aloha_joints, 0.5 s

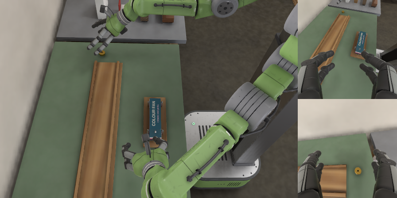R joints 0 -22 68 46 20 -49 104, 667 -177 127, 77 8 -63, -1 -99 -14, 126, tips 18 -74 147, 18 74 147, -18 74 147, -18 -74 147. L joints 42 -4 76 23 105 -151 45, 468 340 181, 17 -69 -70, -97 -24 0, 67, tips 18 42 147, 18 -41 147, -18 -42 147, -18 42 146. Torso joints 768. Base. Camera 476 651 931, -3 -55 -84, -100 2 3
[0.740, -0.067, 1.318, 0.408, 1.835, -2.628, 0.783, 0.53, 0.018, 0.042, 0.147, 0.018, -0.041, 0.147, -0.018, -0.042, 0.147, -0.018, 0.042, 0.146, 0.001, -0.377, 1.194, 0.801, 0.347, -0.859, 1.817, 1.00, 0.018, -0.074, 0.147, 0.018, 0.074, 0.147, -0.018, 0.074, 0.147, -0.018, -0.074, 0.147, 0.768, 0.000, 0.000, 0.000]

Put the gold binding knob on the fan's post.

[0.741, -0.068, 1.319, 0.408, 1.836, -2.629, 0.784, 0.54, 0.018, 0.042, 0.147, 0.018, -0.042, 0.147, -0.018, -0.042, 0.147, -0.018, 0.042, 0.147, 0.008, -0.341, 1.204, 0.752, 0.262, -0.982, 1.828, 1.00, 0.018, -0.074, 0.147, 0.018, 0.074, 0.147, -0.018, 0.074, 0.147, -0.018, -0.074, 0.147, 0.768, 0.000, 0.000, 0.000]
